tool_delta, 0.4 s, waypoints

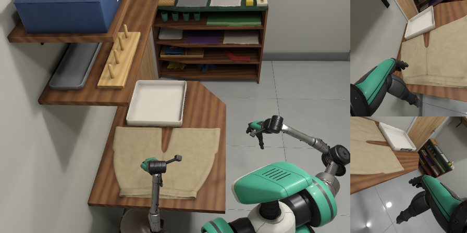R 296 1329 1123, 0 100 0, -42 0 91, 96, tips 15 -12 123, 21 106 124, 4 106 125, -13 107 122, -28 104 102. L -185 1321 932, 0 100 0, 42 0 -91, 96, tips 15 12 123, 21 -106 124, 4 -106 125, -13 -107 122, -28 -104 102. Base. Camera 1552, -5 71 70, 100 7 0

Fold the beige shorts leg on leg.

R499500500500500500500 L501500500500500500500 B508422582
